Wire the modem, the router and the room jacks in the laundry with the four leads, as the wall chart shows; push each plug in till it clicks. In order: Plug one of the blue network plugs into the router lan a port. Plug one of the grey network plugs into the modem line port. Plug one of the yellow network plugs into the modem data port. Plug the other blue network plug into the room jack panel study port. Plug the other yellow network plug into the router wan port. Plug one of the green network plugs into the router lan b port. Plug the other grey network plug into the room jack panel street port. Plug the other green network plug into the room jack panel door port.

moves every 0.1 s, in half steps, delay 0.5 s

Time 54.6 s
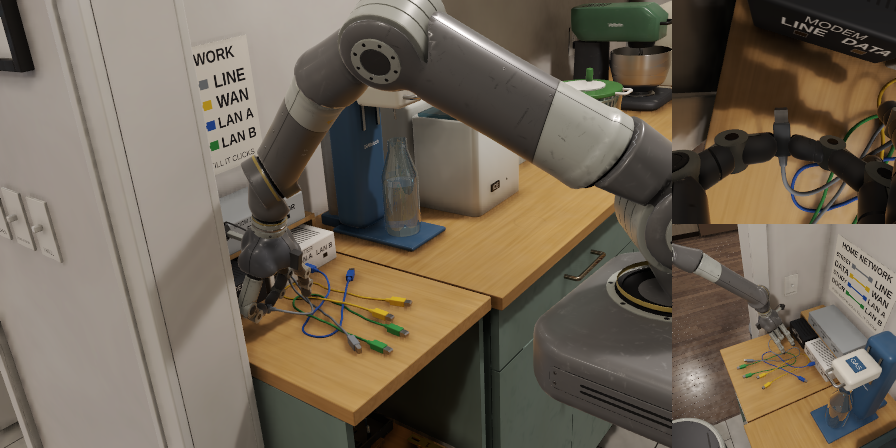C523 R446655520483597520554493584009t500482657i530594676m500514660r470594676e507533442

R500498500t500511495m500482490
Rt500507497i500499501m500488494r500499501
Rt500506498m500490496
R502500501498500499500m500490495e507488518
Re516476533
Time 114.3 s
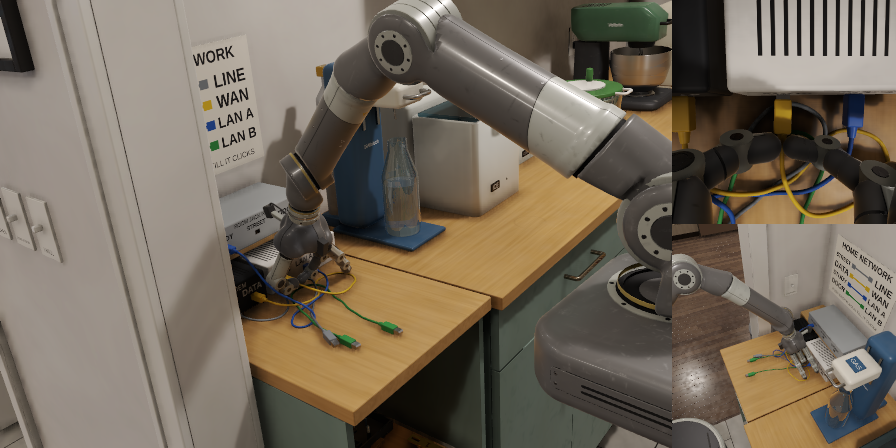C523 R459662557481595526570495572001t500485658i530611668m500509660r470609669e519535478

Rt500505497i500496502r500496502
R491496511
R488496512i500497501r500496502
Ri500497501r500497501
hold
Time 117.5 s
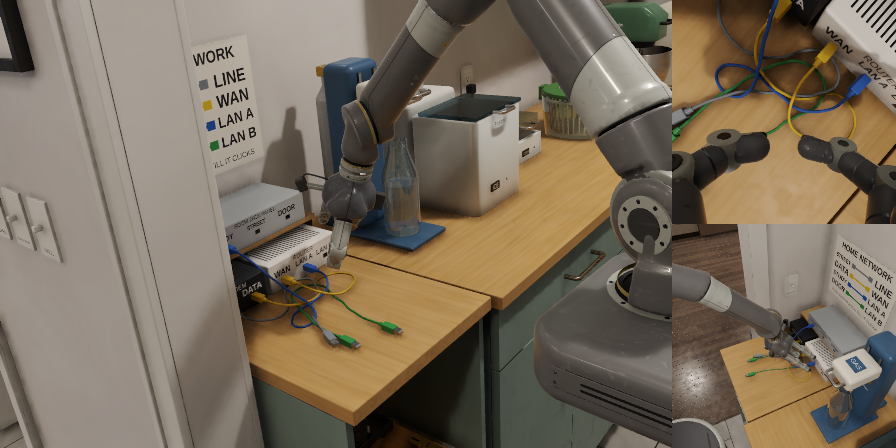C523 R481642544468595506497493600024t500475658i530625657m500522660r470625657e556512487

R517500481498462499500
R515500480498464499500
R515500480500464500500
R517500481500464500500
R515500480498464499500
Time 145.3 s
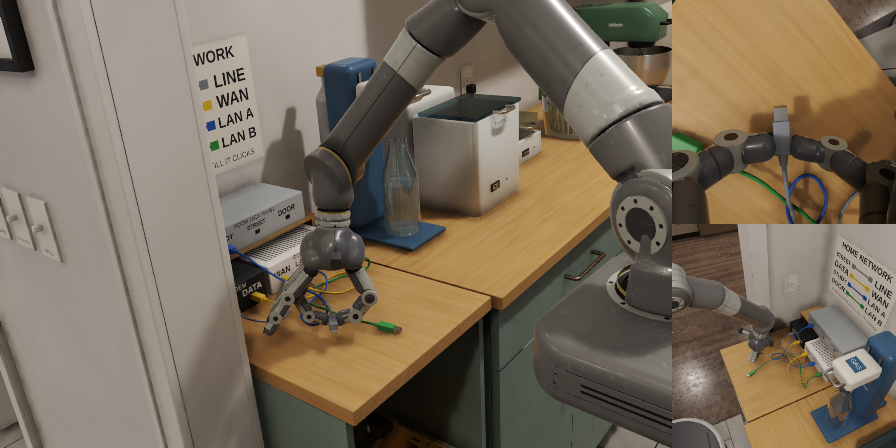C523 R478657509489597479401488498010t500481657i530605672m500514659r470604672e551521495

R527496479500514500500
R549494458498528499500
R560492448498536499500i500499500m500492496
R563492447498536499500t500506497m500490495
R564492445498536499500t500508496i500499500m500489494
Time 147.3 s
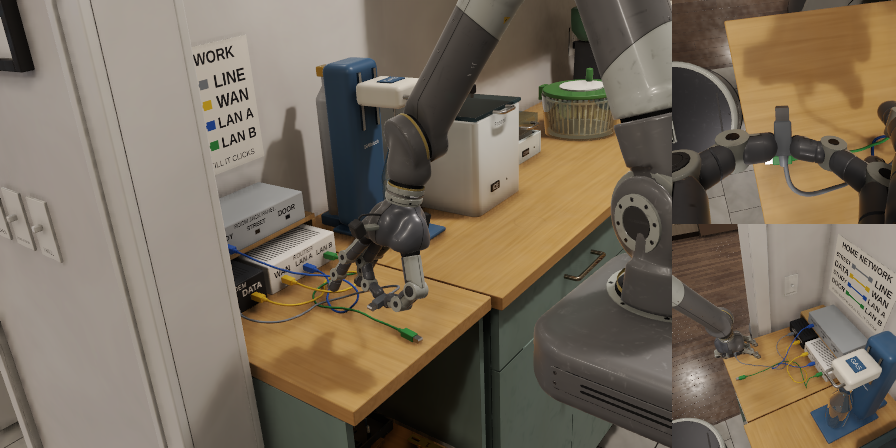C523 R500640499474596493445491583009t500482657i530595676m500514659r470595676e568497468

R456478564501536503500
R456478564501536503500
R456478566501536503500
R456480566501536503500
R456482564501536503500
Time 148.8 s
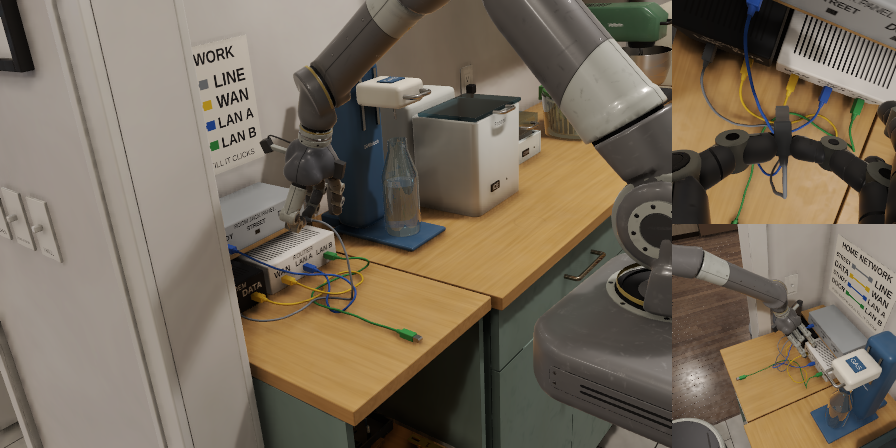C523 R464627552476595519547494588009t500482657i530595676m500514659r470595676e538515476

R493506506
Rt500510494i500499500m500485493r500499501
Rt500506496m500490496r500498501
R500500500499500502500t500505497m500493498
R499502502r500499500
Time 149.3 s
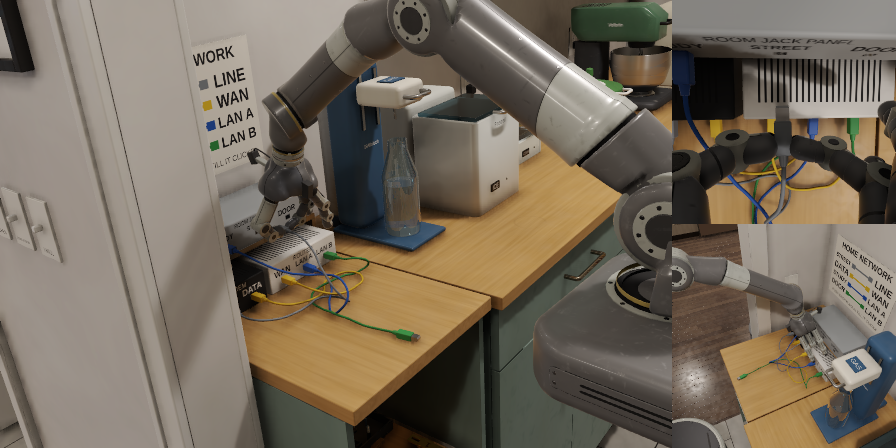C523 R453637565482595527572494570009t500482657i530595676m500514659r470595676e524529479

R491510509500500504500m500492497
R480518515499500508500i500501500
R476518520497498507500
R476510520498498505500t500506497m500491496r500501500
R482504516500498504500t500505497m500492496
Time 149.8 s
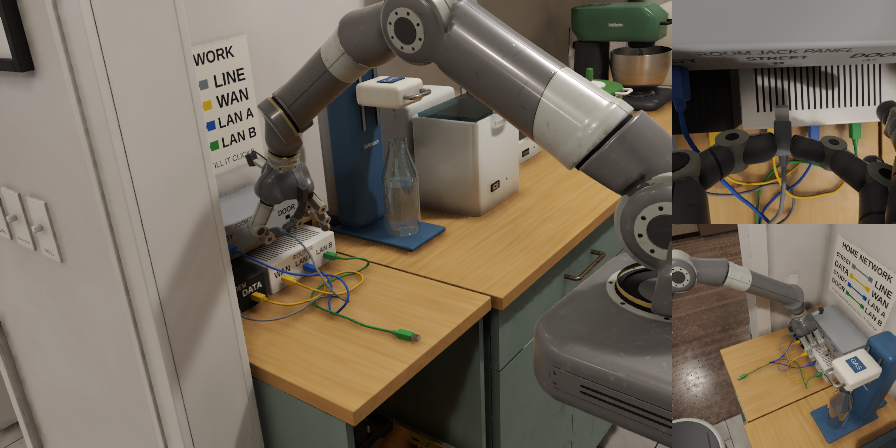C523 R453637565482594527572494569010t500482657i530594676m500515660r470594677e525529479

R486500511501496503500
R488498508499502502500
R489498506499508502500
R489500504502510501500
R492500503502510501500
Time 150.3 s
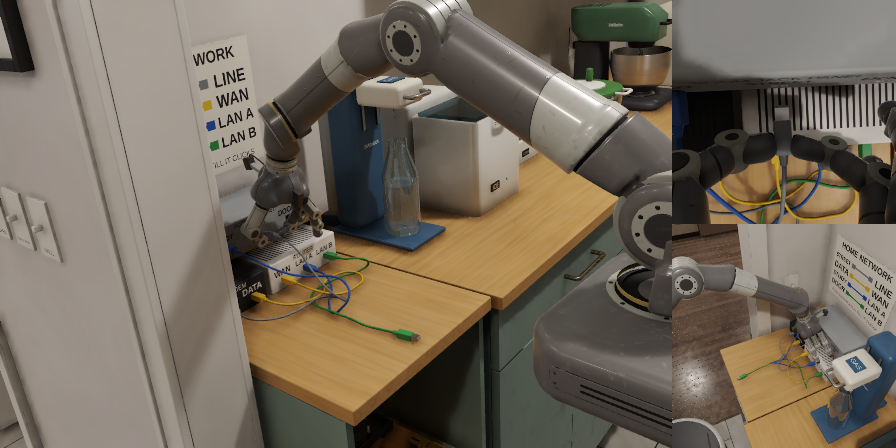C523 R447641569477594526572499569010t500482657i530595676m500515660r470594676e524536485

R495500502
Rt500506497m500490495
Rt500508496m500488494
Rt500509495m500486493
Rt500510495m500484492
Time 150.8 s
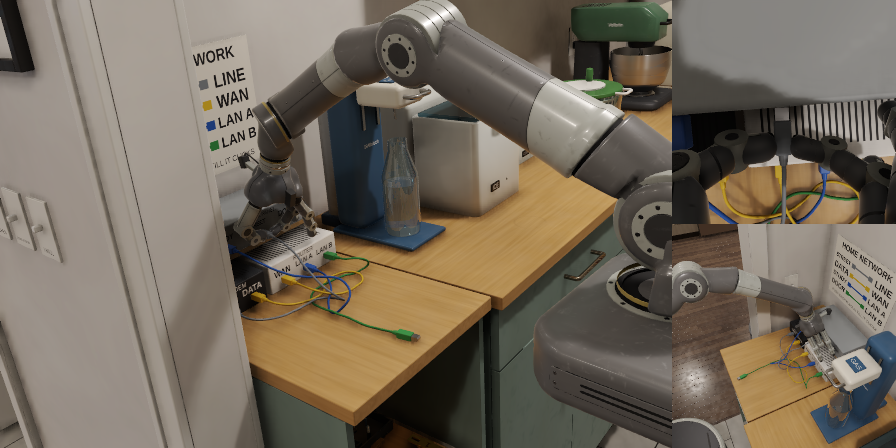C523 R444641571477593527575499566010t500482657i530595676m500515660r470595676e521539485

R496498505t500511494m500482490
R493498506
R492498508
R494498508
R495498507
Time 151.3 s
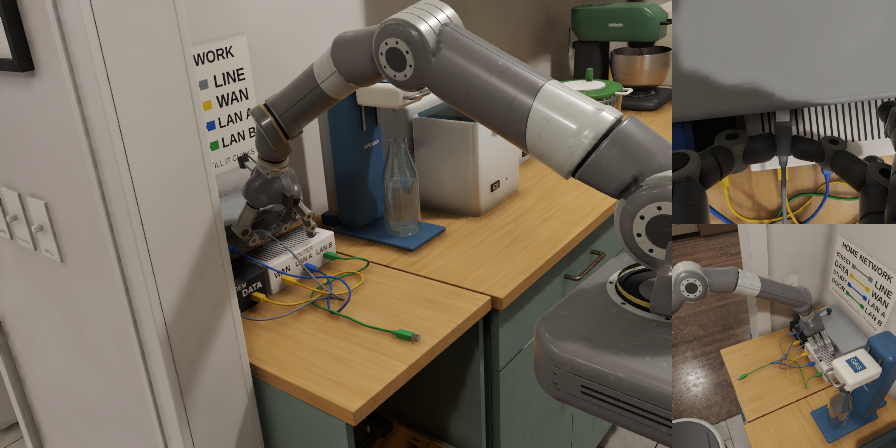C523 R444641571477593528576500565009t500482657i530595676m500515660r470595676e521539484

hold
hold
R498500504t500506497m500491496
R500500500t500500501m500499500
R500500500t500498500m500501500
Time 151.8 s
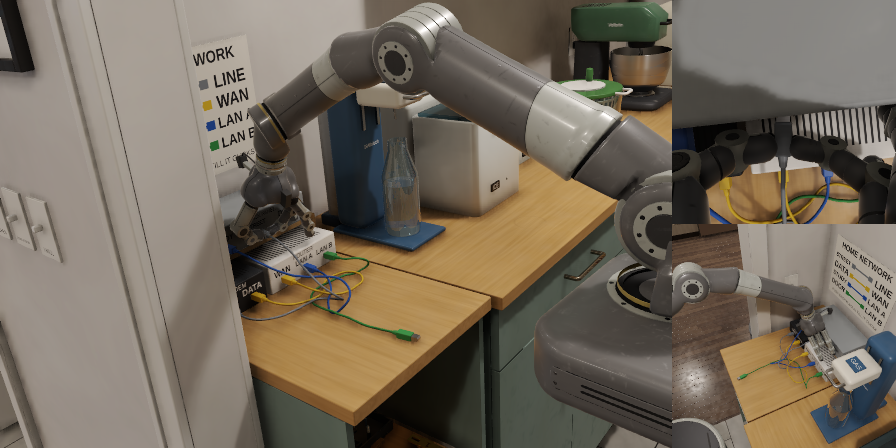C523 R443641572477593528576500565009t500482657i530595676m500514659r470595676e521540485

R503500499499498497500t500497500m500502500
R508500497500494496500t500497499m500502499
R514500493501490494500
R520498489501488494500
R521498487501490494500
R515498491
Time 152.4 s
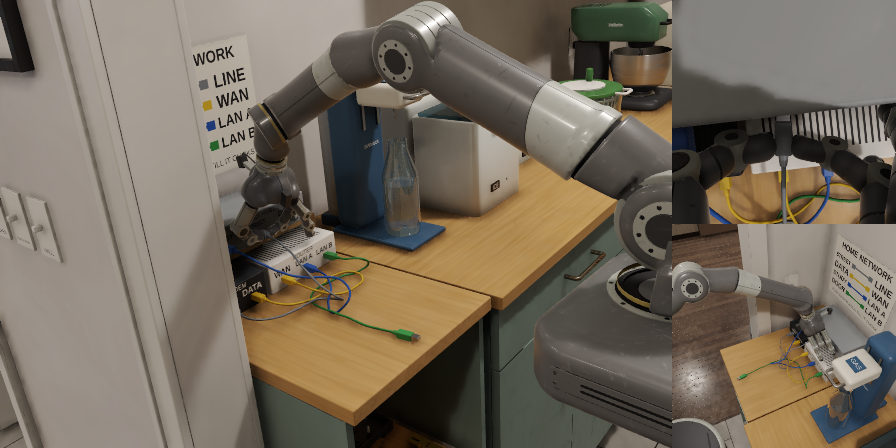C523 R443641572477593528576499565012t500480658i530595676m500516660r470595676e521539485

R506500496501498498500i500504498m500501500r500504498
Ri500514492m500501501r500515492
Rt500505501i500530481m500497501r500530481
Rm500496501
hold
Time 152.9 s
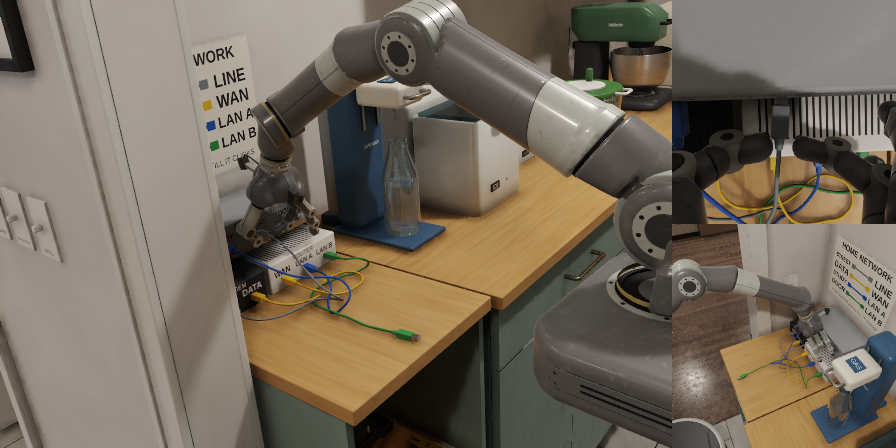C523 R448641569480594526570495571016t500478657i530595676m500518659r470595676e522536484

Rt500504500m500495500
Rt500504500m500495500
Rt500504500m500495500
Rt500498500m500495500
Rt500500499m500499499
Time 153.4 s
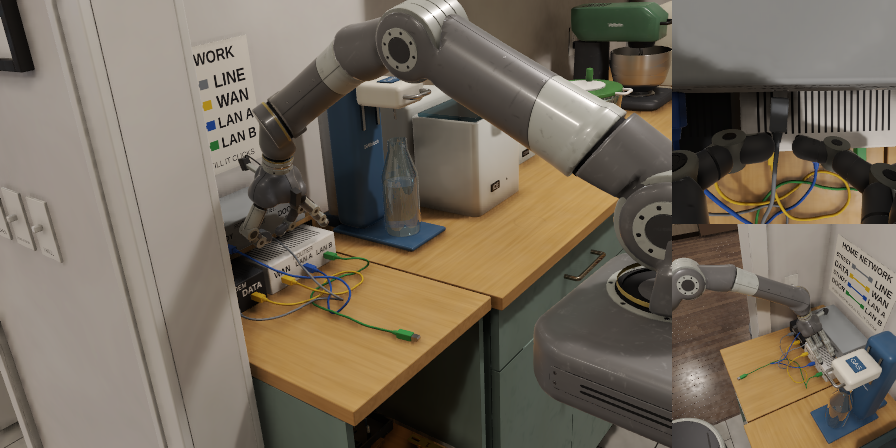C523 R448641569480594527570495571011t500481658i530622659m500515660r470622660e522536483

Rt500503498i500498501m500496497r500499500
Ri500495504m500496497r500497503
Ri500493506r500495504
R497500501t500504498i500492506m500495498r500496503
R496500505i500492506r500495504
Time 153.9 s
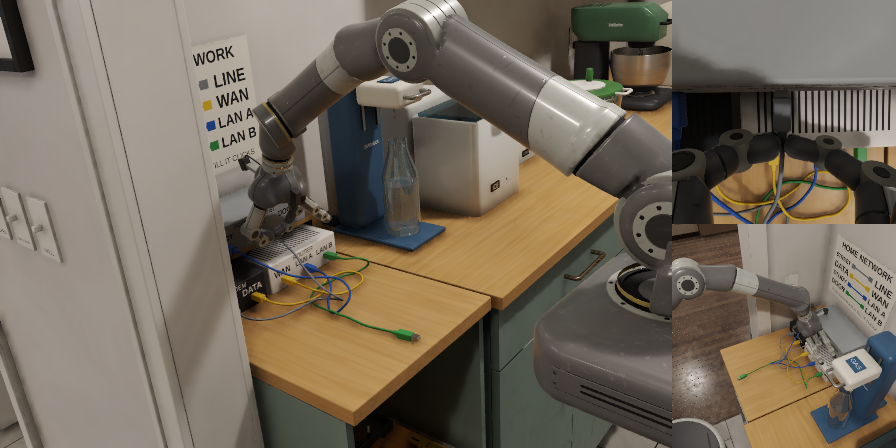C523 R448641569480594527570495571002t500484658i530624657m500510660r470623658e522536483

R493498506t500505498i500492506m500494497r500492506
R492494508i500492505m500493497r500492506
R490492509i500492505
R489494510i500492505r500495503
R488496512t500505497i500492505
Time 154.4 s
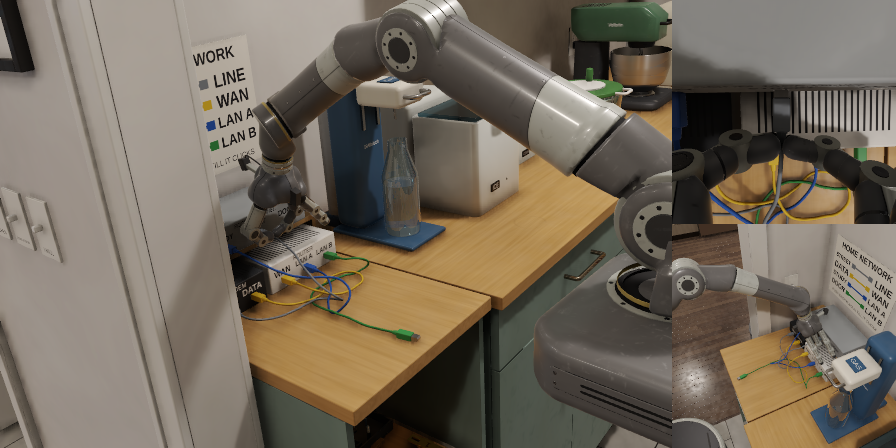C523 R448641569480594527570495571001t500485658i530616664m500509659r470617663e522536484

R488496512i500492505r500497502
Ri500493503r500496502
hold
hold
R495496507t500504498i500502499m500494497r500502499
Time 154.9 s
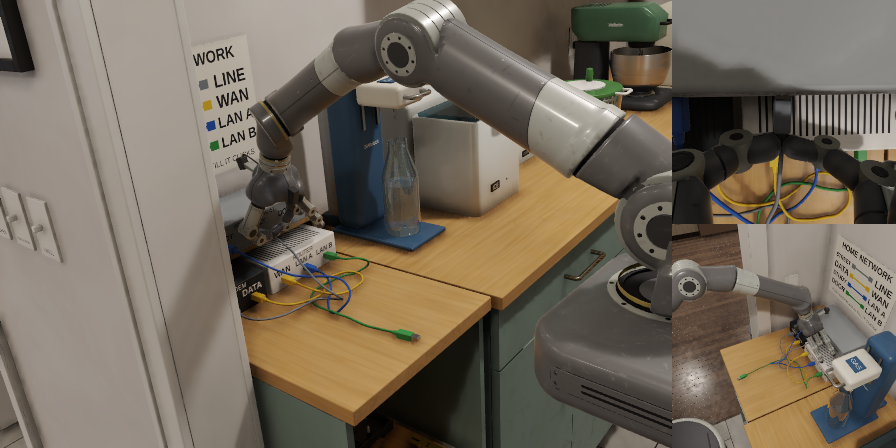C523 R447640570480594526570495571001t500485658i530605671m500509660r470608670e521538484

R498496504t500499499i500512493m500502499r500511493
R502496501t500493500i500520488m500510500r500516489
R503496499t500491500i500520487m500513500r500514490
R503498497t500490500i500514490m500512501r500513490
R506498496t500495500i500510492m500506501r500508493
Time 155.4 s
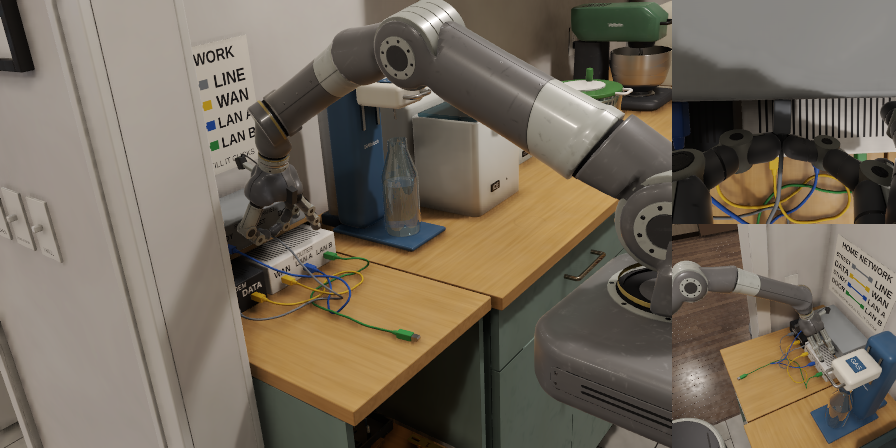C523 R446640570480595526570495571001t500485658i530597675m500509660r470603673e521538484

R510482491500498500500i500507495
R517466486500492500500
R528458475500482500500
R541462468498472499500
R546470466498466499500
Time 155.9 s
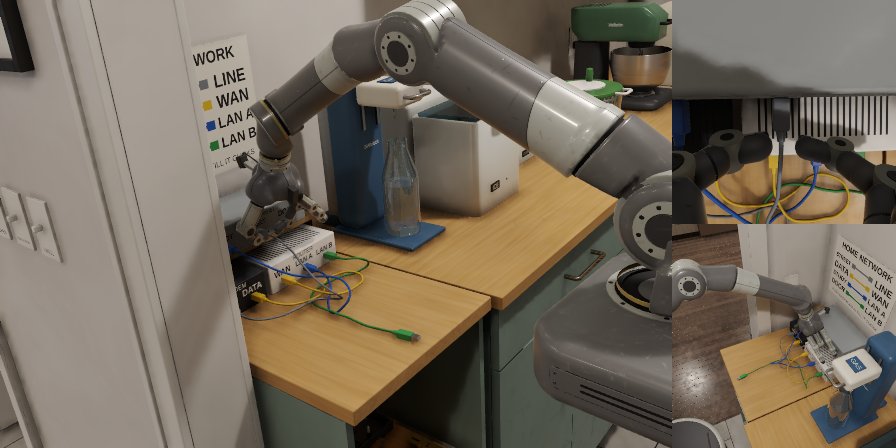C523 R447640570480594527570495571023t500476658i530620661m500522660r470622659e522536484

R546480466498464499500
R543484467498464499500
R541484466498464499500
R541484466498464499500
R541486468498464499500
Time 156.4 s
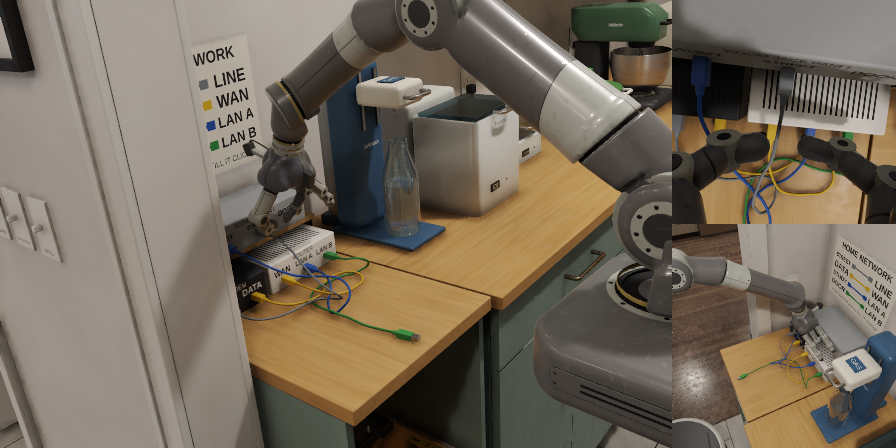C523 R456630563475594522554494584023t500475658i530625657m500522660r470624657e533522481

R540490469498462499500
R536494472498462499500
R531500474498464499500
R528504475498466499500
R526506476501464498500
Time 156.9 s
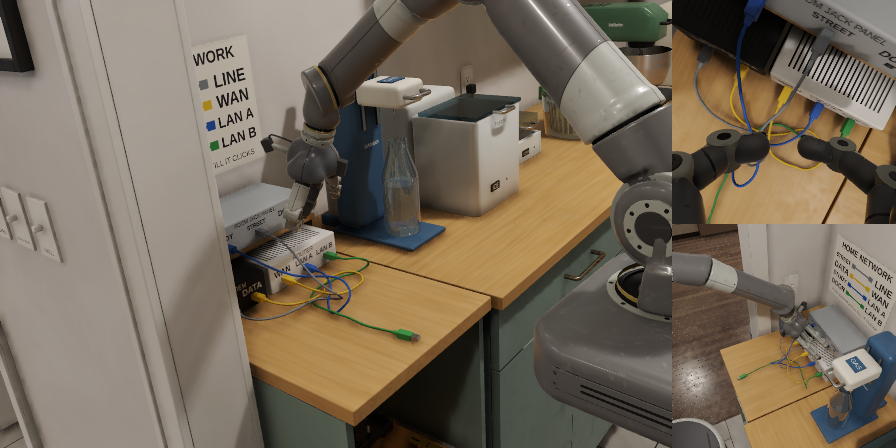C523 R467626553469594513522494597023t500475658i530624657m500522660r470624657e547512482

R523508477500464500500
R523510477498464499500e528502521
R523512477498464499500
R522510479500464500500
R520510478500468500500
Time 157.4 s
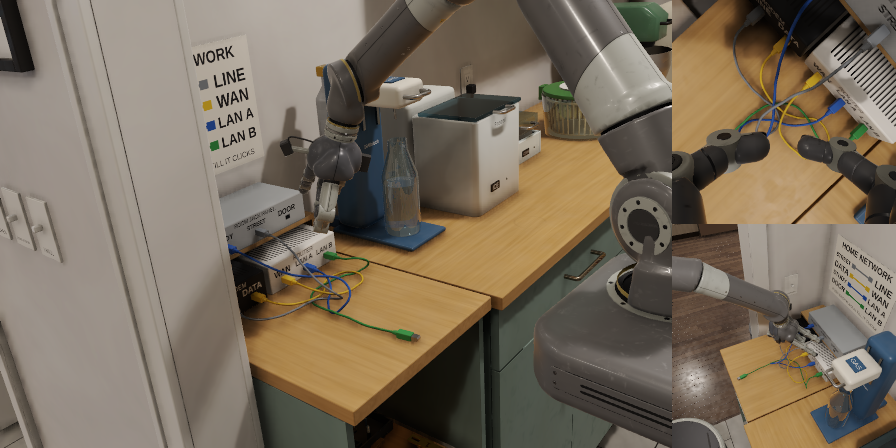C523 R476626545467595502487493599023t500475658i530624657m500522660r470624657e557509484

R513506486498480499500
hold
hold
hold
R509504491500484500500
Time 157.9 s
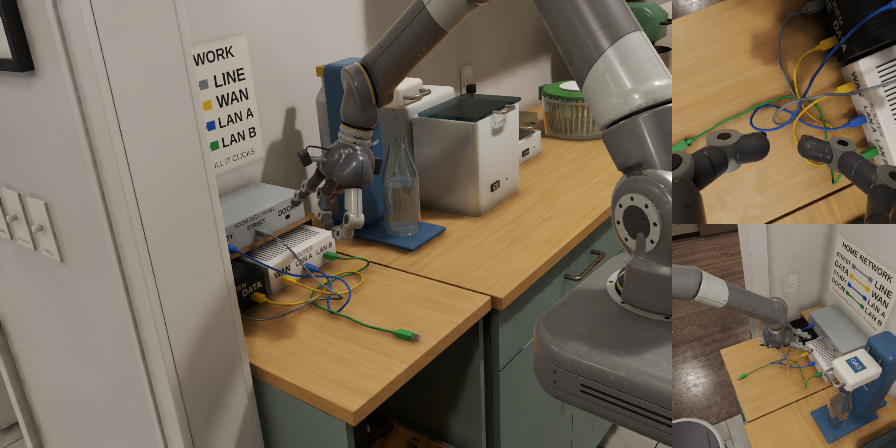C523 R482629539468595492454493589023t500475658i530624657m500522660r470624657e563509488

R518508479500470500500
R521510477500464500500
R522510479500464500500
R521510477500464500500
R523510477501464498500
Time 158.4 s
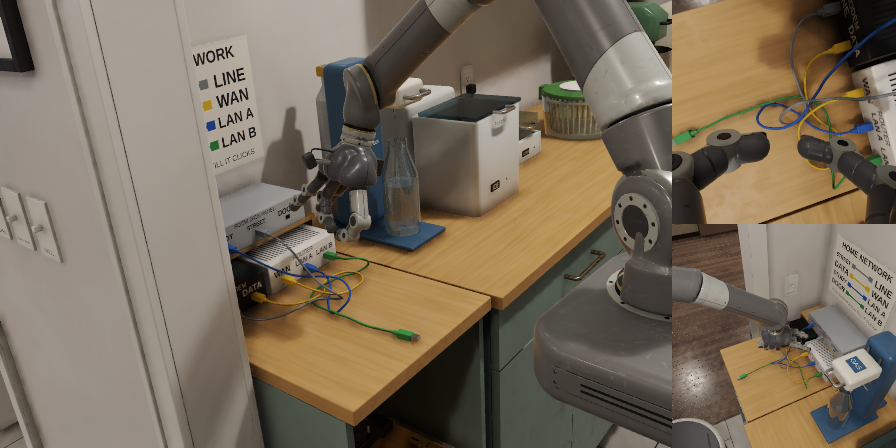C523 R483629537470595488447494585023t500475658i530624657m500522660r470624657e564510489

R521510477500464500500
R521510477500464500500
R520510478500464500500
R519510476500464500500
R519512476501464498500
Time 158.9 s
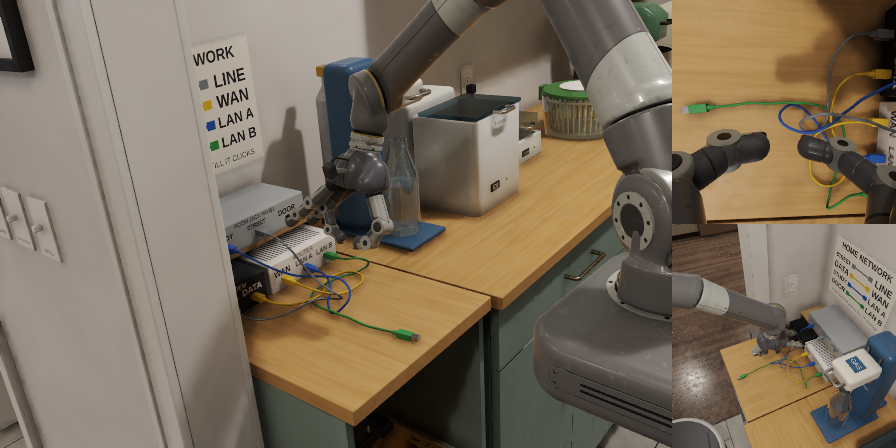C523 R489632531475595479421493561023t500475658i530624657m500522660r470624657e567511491

R519512478501464498500
R518512479500464500500
R518516479498464499500
R515520480500464500500
R511522481500464500500
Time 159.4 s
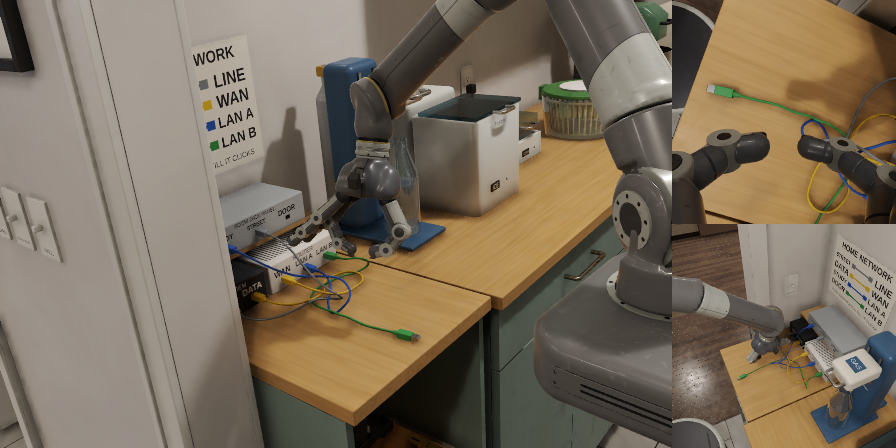C523 R495635524484595473405492530023t500475658i530624657m500522660r470624657e569512493

R510524483500464500500
R510526483500464500500
R508528482501464498500
R507528484501466498500
R507528484500466500500
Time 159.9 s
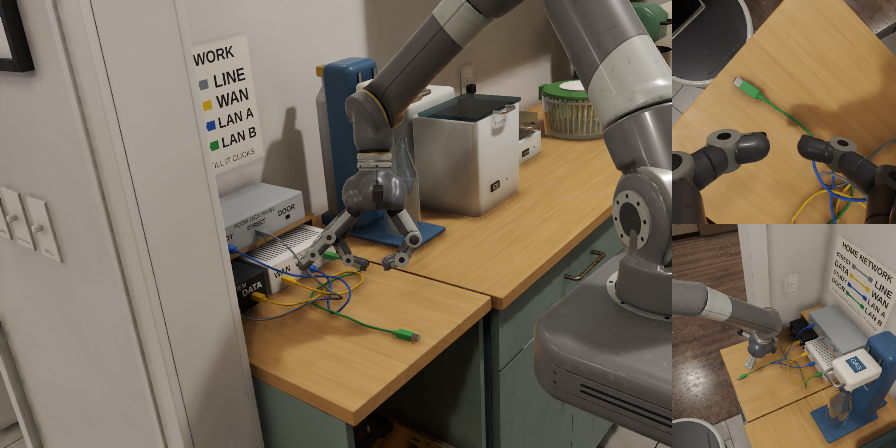C523 R500640519494595469400492496023t500475658i530624657m500522660r470624657e569514496

R509528484500464500500
R507528484500464500500
R508528482500464500500
R507526484502464501500
R507524484502466501500
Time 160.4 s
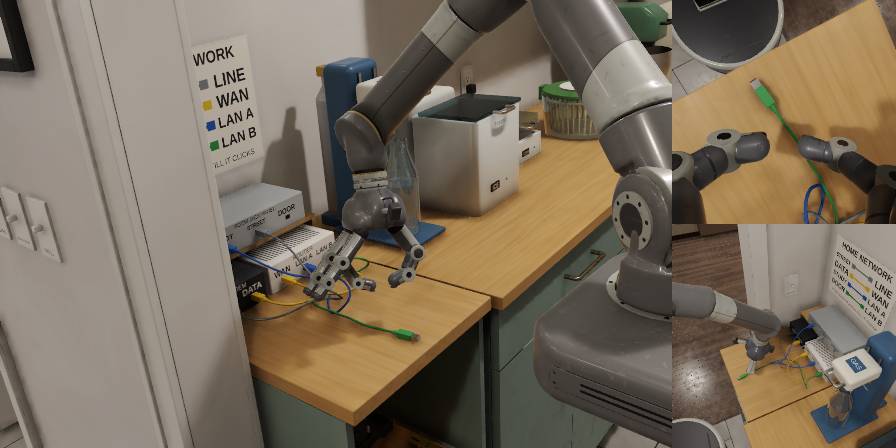C523 R502648514505595469408492462023t500475658i530624657m500522660r470624657e565518499

R505516489500480500500
hold
hold
hold
R510518493
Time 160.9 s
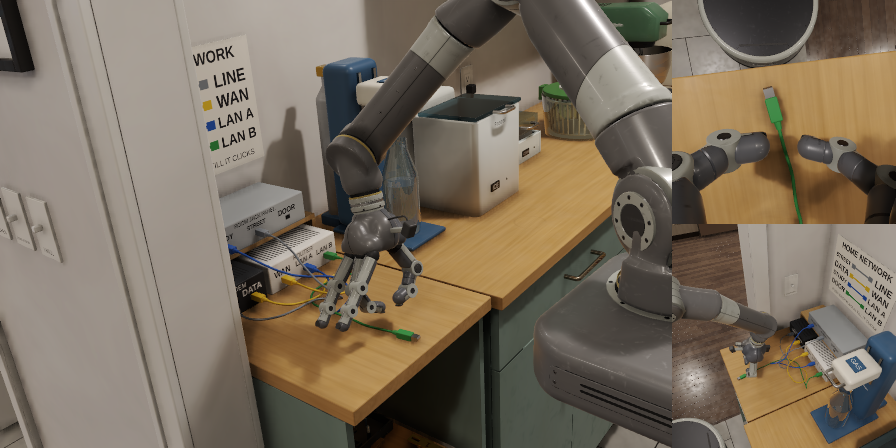C523 R505655509514595472426492433023t500475658i530624657m500522660r470624657e561522501

R518538488501500503500
R517542490e506516516
R511536496
R503528499
R500520500
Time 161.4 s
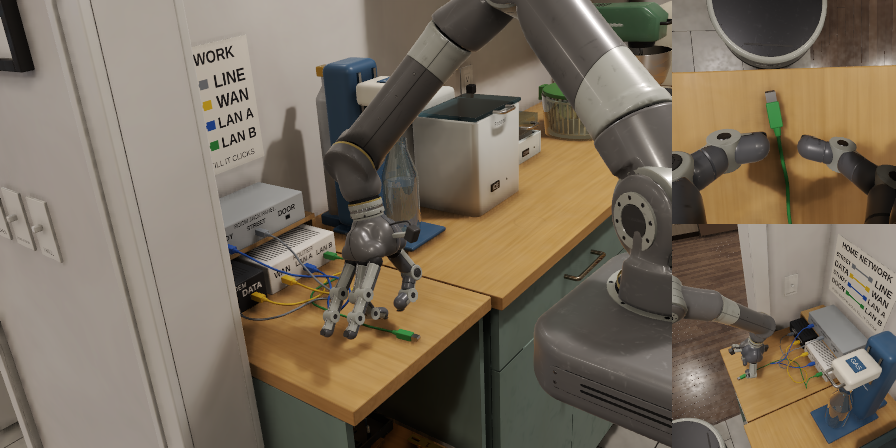C523 R506657508515595473428492431023t500475658i530624657m500522660r470624657e561522501

R501510498
hold
hold
Rt500505501m500496500
Rm500495500
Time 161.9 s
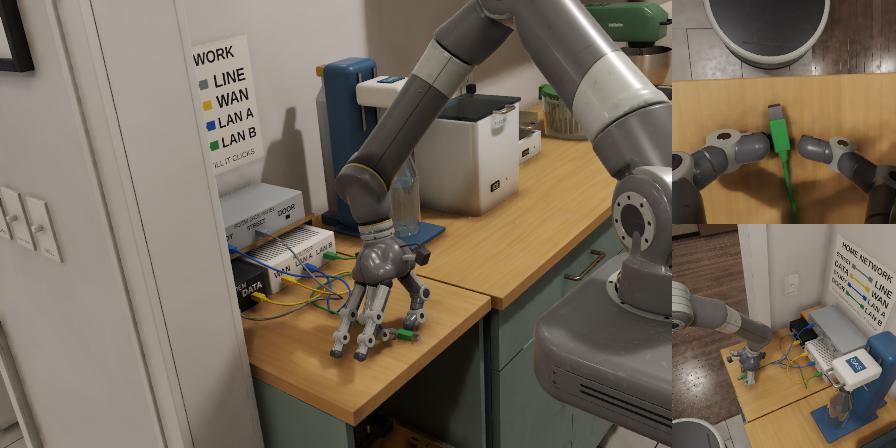C523 R508667507514595473428491431023t500476657i530624657m500522660r470624657e560527505

Rt500505501m500495500
Rt500504501m500495500
Rm500495500
Rt500500499m500496498r500499501
Rt500504497i500497503m500489494r500494505
Rt500508494i500493506m500483489r500493506
